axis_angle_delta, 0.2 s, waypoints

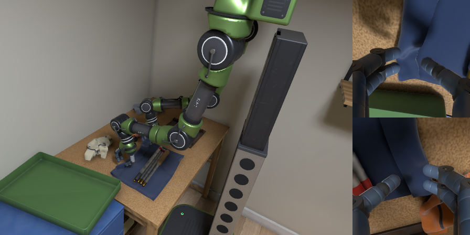R 439 -62 61, 21 -3 -98, 97 -13 21, 30, tips 0 -24 145, 12 24 146, -12 23 146. L 463 157 61, 21 -3 -98, -97 13 -21, 27, tips 0 22 144, 12 -22 146, -12 -22 145. Base. Camera -36 956 939, 25 -81 -52, -92 -37 13

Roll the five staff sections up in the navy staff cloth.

right position: 0.0 0.0 -1.5; rotation: 0.17 0.99 0.00 3.6; gripper: 3.3; thumb: 0.0 -0.3 0.0; index: 0.0 0.1 0.1; middle: 0.0 0.2 0.0
left position: 0.2 -0.5 -1.5; rotation: 0.11 0.99 0.00 3.7; gripper: 3.3; thumb: 0.0 0.4 0.1; index: 0.0 -0.3 0.1; middle: 0.0 -0.2 0.1
base: 0.0 0.0 0.0
